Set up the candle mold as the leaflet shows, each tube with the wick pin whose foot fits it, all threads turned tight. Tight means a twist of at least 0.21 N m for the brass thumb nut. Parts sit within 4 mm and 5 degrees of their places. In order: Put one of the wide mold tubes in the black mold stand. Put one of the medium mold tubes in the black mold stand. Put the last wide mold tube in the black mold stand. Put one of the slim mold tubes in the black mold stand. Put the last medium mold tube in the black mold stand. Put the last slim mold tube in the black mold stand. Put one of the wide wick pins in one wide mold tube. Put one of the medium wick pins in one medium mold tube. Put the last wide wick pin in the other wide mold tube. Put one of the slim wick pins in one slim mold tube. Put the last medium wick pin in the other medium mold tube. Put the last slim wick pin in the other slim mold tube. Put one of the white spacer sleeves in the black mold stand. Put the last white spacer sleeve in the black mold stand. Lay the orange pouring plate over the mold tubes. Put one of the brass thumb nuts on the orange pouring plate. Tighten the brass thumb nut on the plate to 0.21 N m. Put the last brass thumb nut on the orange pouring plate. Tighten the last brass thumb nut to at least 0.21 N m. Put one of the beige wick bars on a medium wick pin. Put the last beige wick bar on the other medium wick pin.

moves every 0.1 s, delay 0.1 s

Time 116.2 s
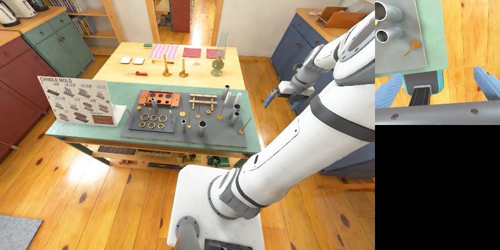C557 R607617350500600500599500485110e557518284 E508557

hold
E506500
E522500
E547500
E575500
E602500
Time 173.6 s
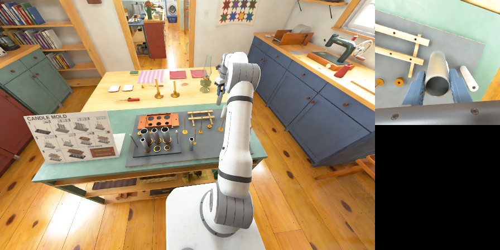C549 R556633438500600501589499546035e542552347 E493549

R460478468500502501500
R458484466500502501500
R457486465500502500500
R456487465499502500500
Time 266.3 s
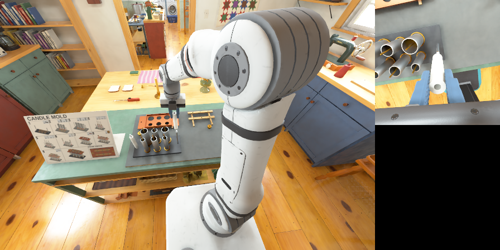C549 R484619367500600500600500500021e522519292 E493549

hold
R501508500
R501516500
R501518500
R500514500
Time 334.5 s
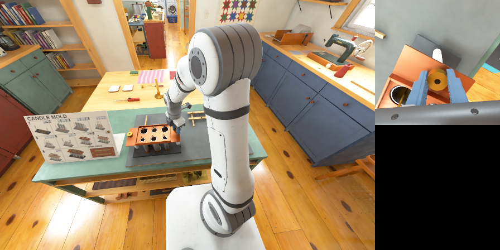C549 R484649367500600500546500411027e514525308 E493549

R500500500500561500500
R500500500500562500500
R500500500500562500500
R500500500500559500500
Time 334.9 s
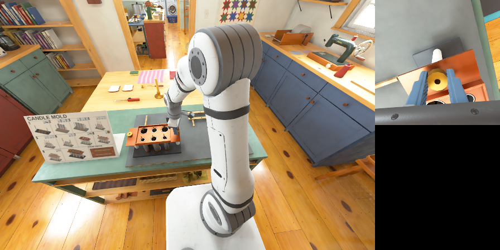C549 R484649367500600500461500408027e514525308 E493549

R500500500500546500500
R500500500500530500500
R500500500500515500500
hold
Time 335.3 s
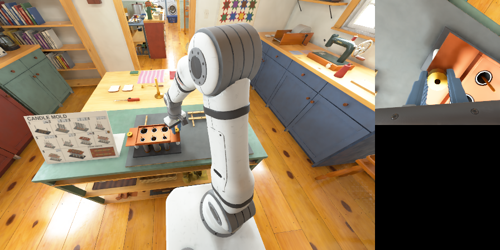C549 R484649367500600500423500436027e514525308 E493549

hold
hold
R500500500500500500510
R500500500500500500509
hold
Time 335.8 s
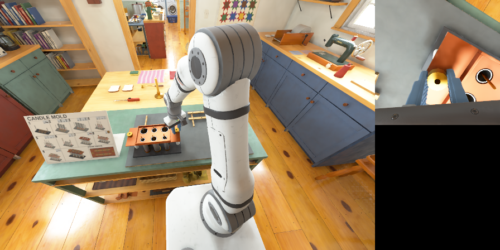C549 R484649367500600500422500437034e514525308 E493549

hold
R500500500500486500500
R500500500500463500500
R500500500500445500500
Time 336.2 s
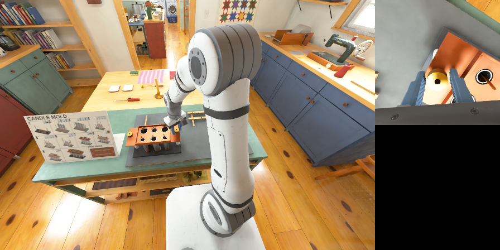C549 R484649367500600500427500432036e514525308 E493549

R500500500500439500500
R500500499500438500500
R500500499500438500500
R500499500500438500500
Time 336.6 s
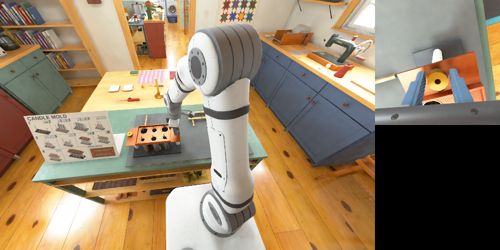C549 R484649367500600500511500401036e514525308 E493549

R500499500500438500500
R500500500500438500500
R501500500500438500500
R501500500500438500500
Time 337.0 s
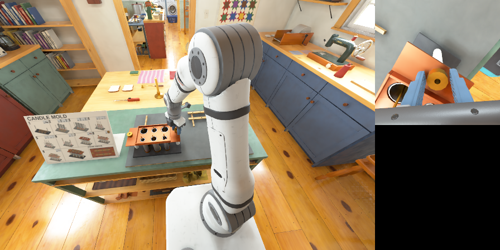C549 R484649367500600500584500446036e514525308 E493549

R500500500500438500500
R500500500500438500500
R500499500500438500500
R500499500500438499500
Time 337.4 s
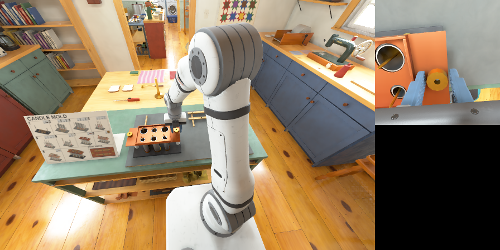C549 R484649367500600500598500521036e514525308 E493549

R500500500501437499500
R499500500500437500500
R500500500500438500500
R500500500500438500500
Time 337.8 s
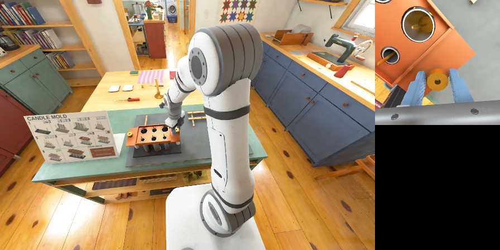C549 R484649367500600500545500589036e514525308 E493549

R500500500500438500500
R500499500500438500500
R501499500500438500500
R500500499501438500500
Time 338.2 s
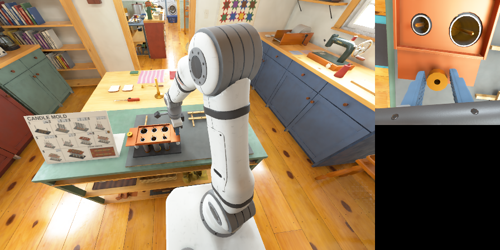C549 R484649367500600500449500586036e514525308 E493549

R500500500501438500500
R500500500500447500500
R500499500500462500500
R500500500500478500480
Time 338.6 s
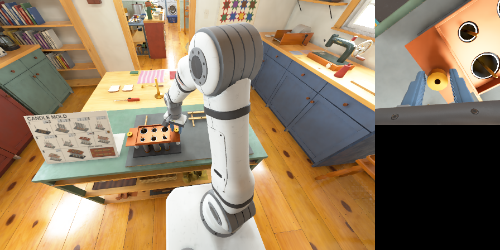C549 R484649367500600500404500530036e514525308 E493549

hold
hold
R500500500500500500500
hold
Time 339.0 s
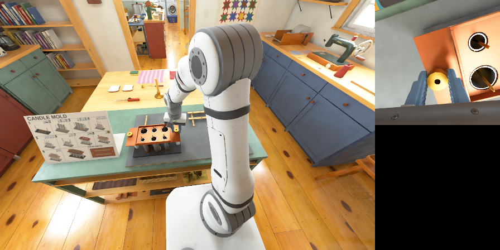C549 R484649367500600500401500510028e514525308 E493549

hold
R500500500500514500500
R500500500500537500500
R500500500500555500500
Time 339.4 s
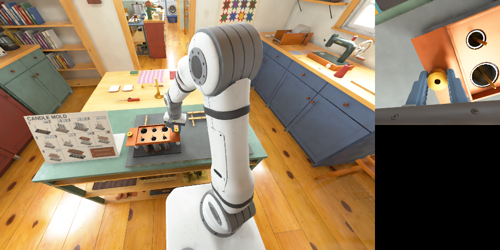C549 R484649367500600500406500533027e514525308 E493549

R500500500500561500500
R500500500500562500500
R500500500500562500500
R500500500500562500500
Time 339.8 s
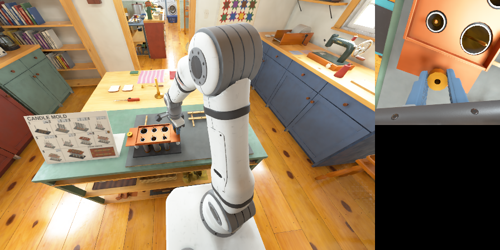C549 R484649367500600500465500594027e514525308 E493549

R500500500500562500500
R500500500500562500500
R500500500500562501500
R500500500500562501500
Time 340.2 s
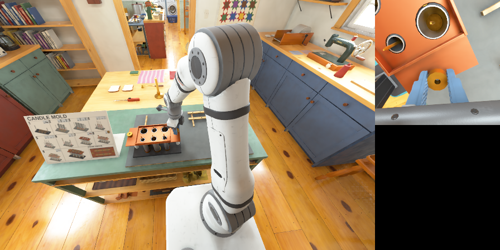C549 R484649367500600500551500586027e514525308 E493549

R500500500500562500500
R500500500500562500500
R500500500500563500500
R500500500500563501500
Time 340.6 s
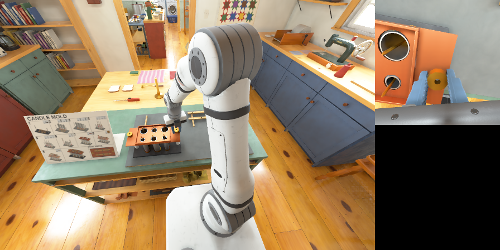C549 R484649367500600500599500515027e514525308 E493549

R500500500500562501500
R500500500500562501500
R500500500500562501500
R500500500500562501500
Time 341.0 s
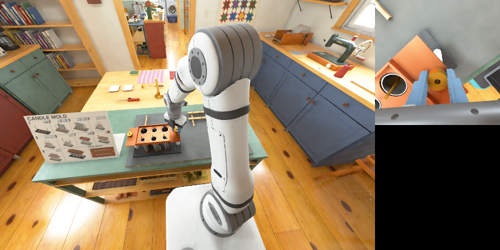C549 R484649367500600500574500432027e514525308 E493549

R500500500500562501500
R500500500500562501500
R500500500500562500500
R500500500500562500500
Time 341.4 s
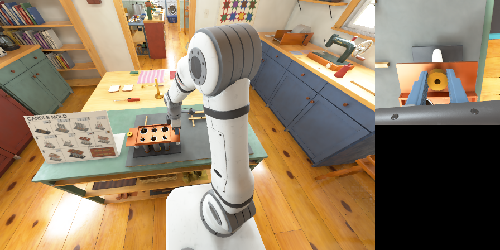C549 R484649367500600500494500400027e514525308 E493549

R500500500500563500500
R500500500500554500500
R500500500500538500500
R500500500500522500500
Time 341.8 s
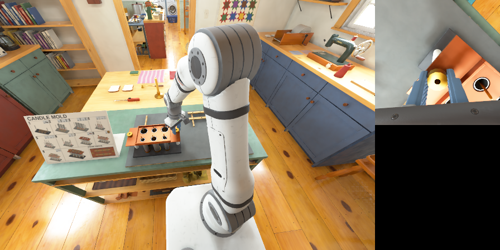C549 R484649367500600500428500431027e514525308 E493549

hold
hold
hold
R500500500500500500510
R500500500500500500509
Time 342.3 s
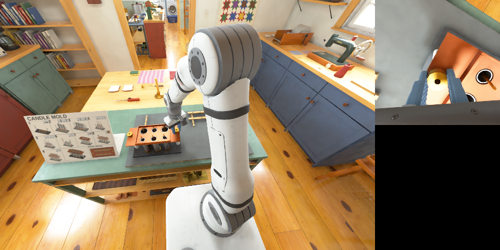C549 R484649367500600500422500437027e514525308 E493549

hold
hold
R500500500500487500500
R500500500500463500500
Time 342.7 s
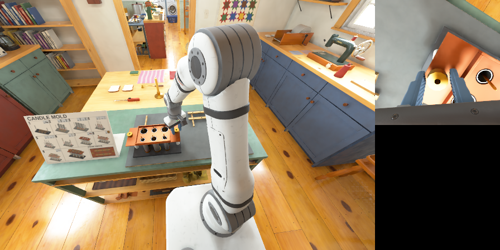C549 R484649367500600500426500432036e514525308 E493549

R500500500501445500500
R500500500500439500500
R500500499500438500500
R500500500500438500500
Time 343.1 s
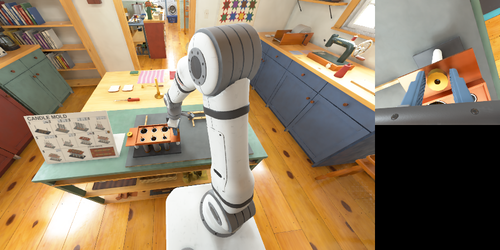C549 R484649367500600500489500401036e514525308 E493549

R500499500500438500500
R500499500500438500500
R500500500500438500500
R501500500500438500500
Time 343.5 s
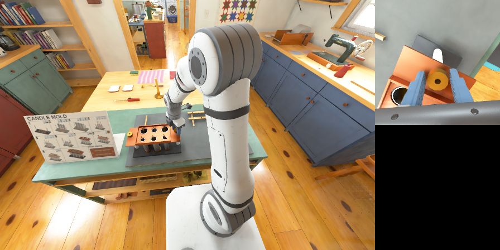C549 R484649367500600500578500437036e514525308 E493549

R501500500500438499500
R500500500500438499500
R499500500500438500500
R500499500500438500500
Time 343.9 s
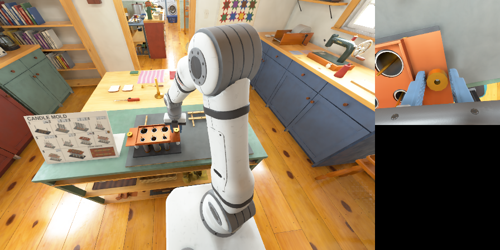C549 R484649367500600500600500510036e514525308 E493549

R501499500500438500500
R500500499500438500500
R500500500500438500500
R500500500500437500500
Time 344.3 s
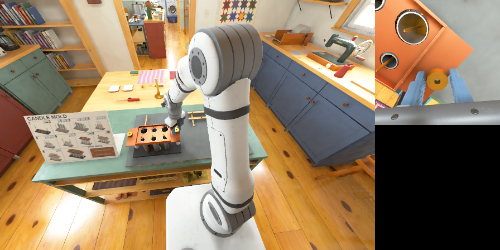C549 R484649367500600500555500583036e514525308 E493549

R500500500501437500500
R500500500501438500500
R500499500500438499500
R500499500500438499500
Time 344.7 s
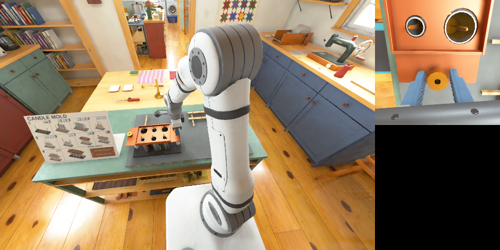C549 R484649367500600500459500591036e514525308 E493549

R500500500500438500500
R500500499500438500500
R500500500500447500500
R500500500500462500500
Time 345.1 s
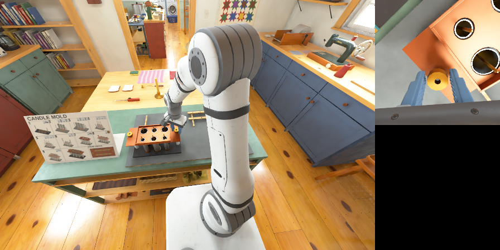C549 R484649367500600500407500537036e514525308 E493549

R500500500500478500480
hold
hold
hold
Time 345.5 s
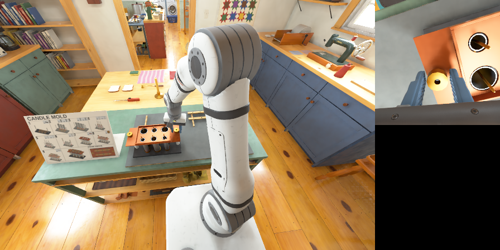C549 R484649367500600500401500510036e514525308 E493549

hold
hold
hold
hold
R500500500500513500500
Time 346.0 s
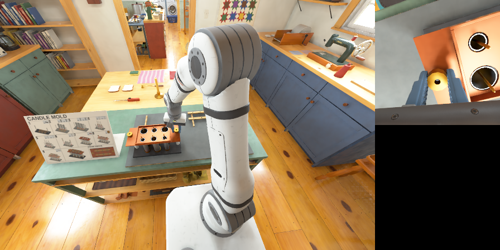C549 R484649367500600500401500511027e514525308 E493549

R500500500500537500500
R500500500500555500500
R500500500500561500500
R500500500500562500500
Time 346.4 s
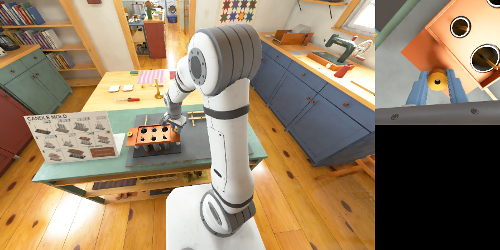C549 R484649367500600500428500570027e514525308 E493549

R500500500500562500500
R500500500500562500500
R500500500500562500500
R500500500501562500500
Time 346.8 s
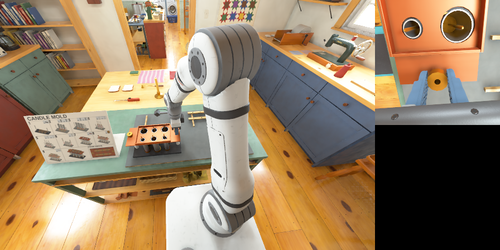C549 R484649367500600500509500600027e514525308 E493549

R500500500501562500500
R500500500500562500500
R500500500500562500500
R500500500500562500500
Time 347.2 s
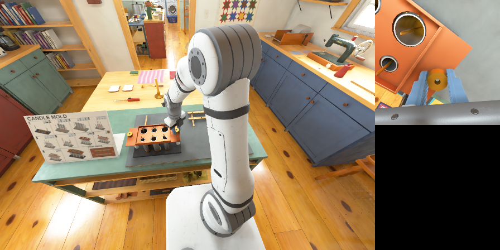C549 R484649367500600500583500556027e514525308 E493549

R500500500500562500500
R500500500500562500500
R500500500500563500500
R500500500500563500500
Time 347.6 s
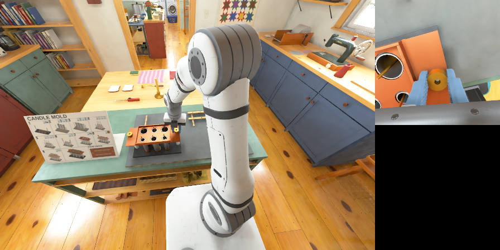C549 R484649367500600500596500471027e514525308 E493549

R500500500501562500500
R500500500501562500500
R500500500500562500500
R500500500500562501500
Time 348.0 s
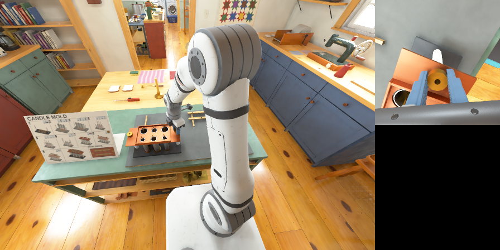C549 R484650367500600500537500407027e514525308 E493549

R500500500500562501500
R500500500500562500500
R500500500500562500500
R500500500500554500500
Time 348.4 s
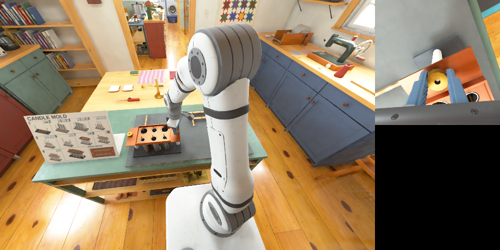C549 R484650367500600500461500408027e514525308 E493549

R500500500500538500500
R500500500500522500500
hold
hold
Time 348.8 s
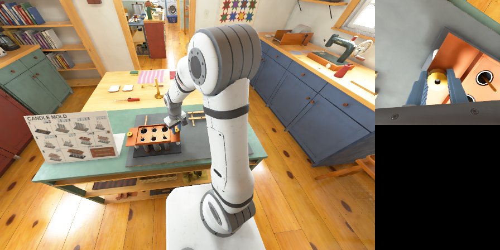C549 R484650367500600500423500437027e514525308 E493549

R500500500500500500500
hold
R500500500500500500510
R500500500500500500509
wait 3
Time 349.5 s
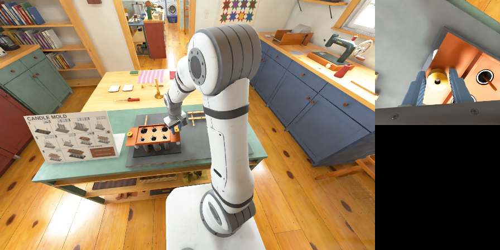C549 R484650367500600500422500437036e514525308 E493549

hold
R500500500500488500500
R500500500500465500500
R500500500500448500500
R500500500500442500500
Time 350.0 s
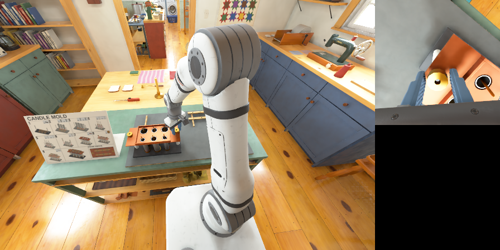C549 R484650367500600500438500422036e514525308 E493549

R500500500500442500500
R500499500500442500500
R500499500500441500500
R500500500500441500500
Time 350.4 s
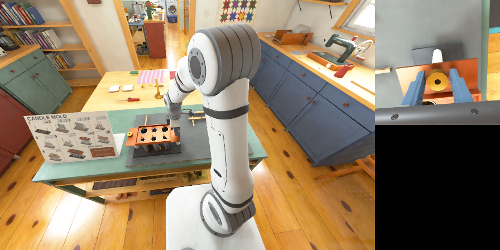C549 R484650367500600500526500403036e514525308 E493549

R500500500500442500500
R500500500500442500500
R500499499500441500500
R500500499500441500500
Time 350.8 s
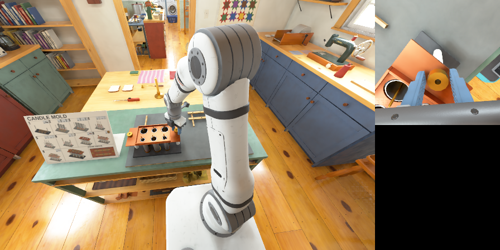C549 R484650367500600500584500446036e514525308 E493549

R500500500500442500500
R500500500500442500500
R500499500500441500500
R500499500500441500500
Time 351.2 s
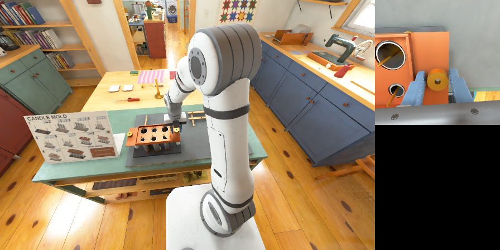C549 R484650367500600500593500537036e514525308 E493549

R501500500501442499500
R501500500501442499500
R500500500500449500500
R500500500500464500500
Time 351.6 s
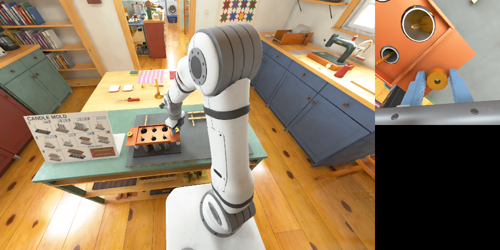C549 R485650367500600501545499590036e514525308 E493549

R500500500500480500480
R500499500500492500500
R500499500500498500500
R500500500
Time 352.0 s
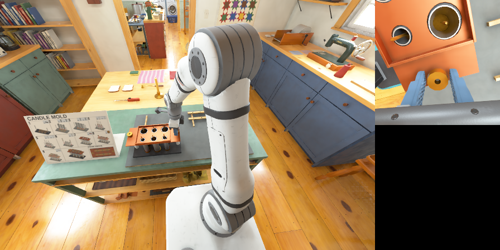C549 R484649367500600500510500599031e514525308 E493549

hold
hold
R500500500500513500500
R500500500500535500500
